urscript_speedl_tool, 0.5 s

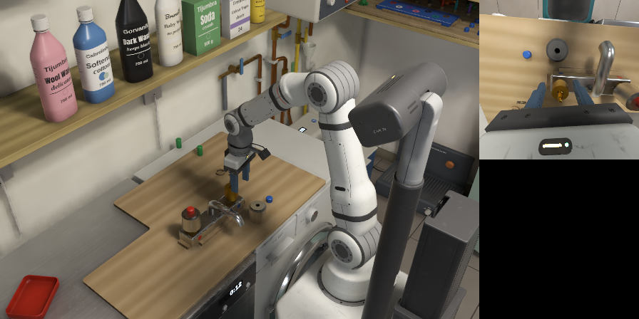R 1 1017 1220, 1 100 0, -51 0 -86, 55. Base. Camera 1147, 0 61 80, 100 0 0

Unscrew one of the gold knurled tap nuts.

speedl(in_tool([-0.050, -0.001, 0.058, 0.00, 0.00, 0.00]), a=5)
rq_move(128)
set_base([0.000, 0.000, 0.000])
